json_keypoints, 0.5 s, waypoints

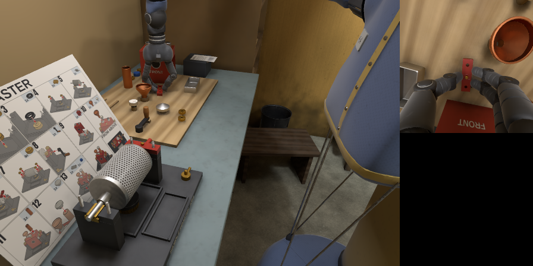R 751 -326 836, 0 -1 -100, 96 27 0, 17, tips 0 -19 176, 15 20 178, -15 20 178. Camera 420 673 1293, 13 -83 -55, -98 -18 3
{"arm": {"points": [751.1, -324.7, 955.8, 733.0, -330.4, 835.9, 768.5, -320.6, 835.7], "thumb": [0.0, -19.1, 176.1], "index": [15.2, 20.4, 177.7], "middle": [-15.2, 20.1, 177.8]}}

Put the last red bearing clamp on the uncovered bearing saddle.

{"arm": {"points": [727.2, -318.6, 955.4, 715.9, -322.2, 835.5, 737.0, -316.4, 835.4], "thumb": [0.0, -12.5, 173.7], "index": [15.2, 14.5, 175.8], "middle": [-15.2, 14.1, 175.8]}}
